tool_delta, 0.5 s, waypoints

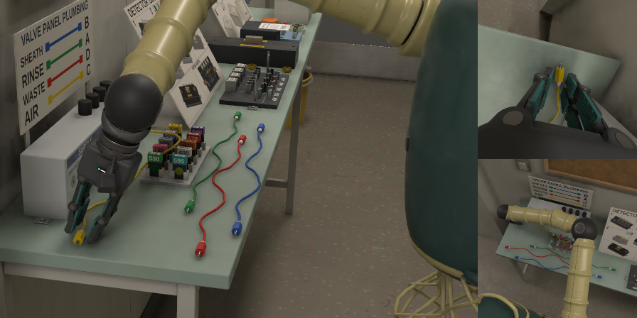R -223 600 1155, -35 93 8, -91 -36 21, 25. Camera 628, 2 38 92, 100 -4 0

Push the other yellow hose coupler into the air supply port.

R498501507500500500499
